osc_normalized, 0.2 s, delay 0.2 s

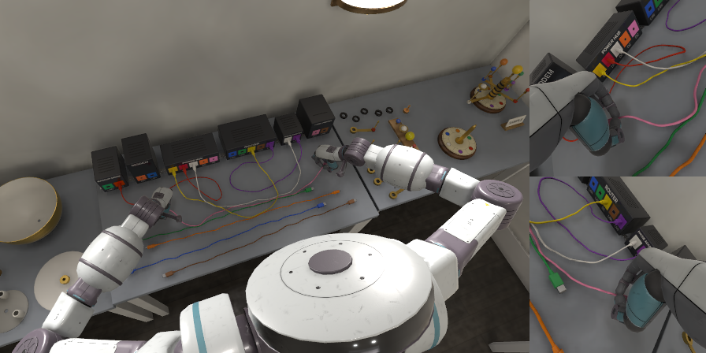R 606 -413 43, -3 -12 -99, 89 45 -8, 0, tips 24 48 133, 28 69 136, 9 54 85. L 609 275 45, -4 11 -99, -94 34 8, 0, tips 24 -48 133, 27 -69 135, 9 -54 85. Base. Camera 52 148 1269, 42 -21 -88, -33 -94 7

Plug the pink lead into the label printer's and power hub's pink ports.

[0.095, -0.024, 0.007, 0.006, 0.008, 0.205, 1.00, 0.001, 0.008, -0.001, 0.001, -0.007, -0.006, 0.000, 0.000, 0.000, 0.095, -0.183, 0.008, -0.004, 0.009, -0.227, 1.00, 0.000, 0.000, 0.000, 0.000, 0.000, 0.000, 0.000, 0.000, 0.000, 0.000, 0.000, 0.000]
